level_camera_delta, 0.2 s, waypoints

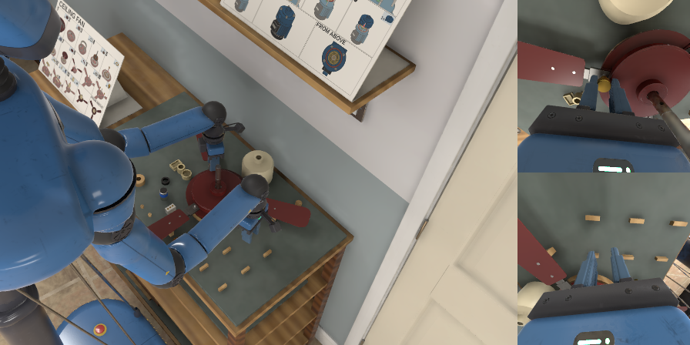R 63 1397 895, 0 100 0, -56 0 -83, 28. L -60 1387 1153, -1 100 0, 25 0 -97, 24. Base. Camera 2284, 5 78 63, 100 -6 0

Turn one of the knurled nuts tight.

R500500500 L500500500500553500476 B500500500
